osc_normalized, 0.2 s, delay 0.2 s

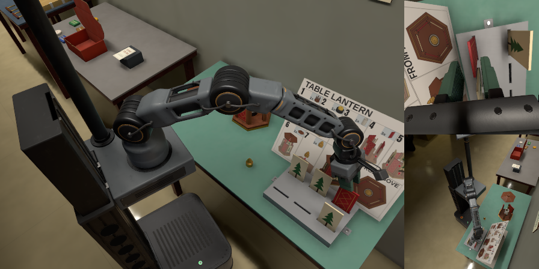R 540 -434 952, 7 -33 -94, -97 -23 1, 28. Base. Camera -14 -669 1754, 26 62 -74, 86 -49 -11

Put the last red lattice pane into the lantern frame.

[0.000, 0.000, 0.000, 0.000, 0.000, 0.000, 0.40, 0.000, 0.000, 0.000]
